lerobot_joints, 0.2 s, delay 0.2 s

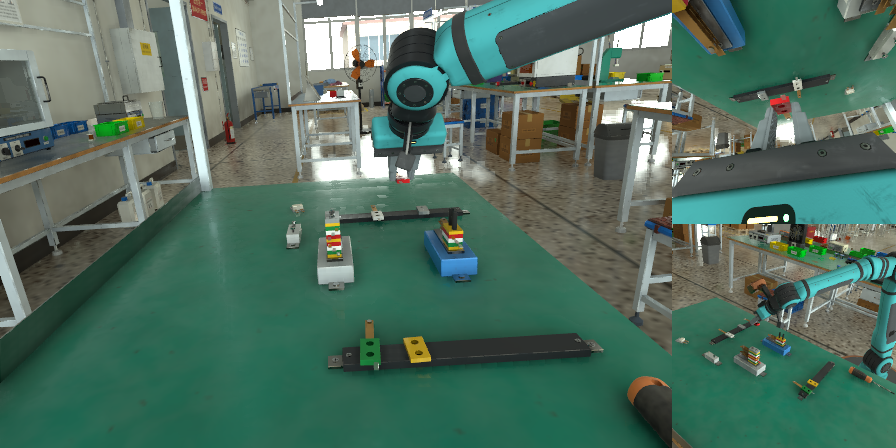R joints 20 11 96 -40 56 76, 744 -382 132, 13 -62 -77, 98 20 0, 21. Base. Camera 714 396 314, 18 -93 -33, -98 -17 -6
{"j1.pos": 20.3, "j2.pos": 10.9, "j3.pos": 96.2, "j4.pos": -40.4, "j5.pos": 56.5, "j6.pos": 76.2, "grip.pos": 20, "forward.pos": 0.0, "left.pos": 0.0, "turn_left.pos": 0.0}

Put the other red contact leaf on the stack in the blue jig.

{"j1.pos": 14.5, "j2.pos": 2.3, "j3.pos": 107.5, "j4.pos": -45.7, "j5.pos": 58.4, "j6.pos": 85.3, "grip.pos": 14, "forward.pos": 0.0, "left.pos": 0.0, "turn_left.pos": 0.0}
